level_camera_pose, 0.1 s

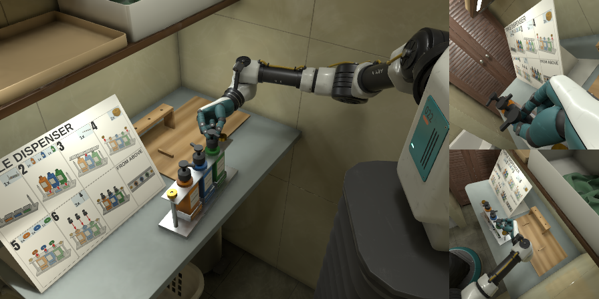R -35 633 836, 5 24 -97, -100 5 -4, 0, tips 15 37 124, 16 55 126, 7 45 63, -10 42 56, -22 42 51. Base. Camera 808, 0 63 77, 100 0 0
R491658459505524403400505496000t500500500i500500500m500500500r500500500l500500500 B500500500

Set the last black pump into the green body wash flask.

R491659459505524403400505496000t501514495i502487495l501500500
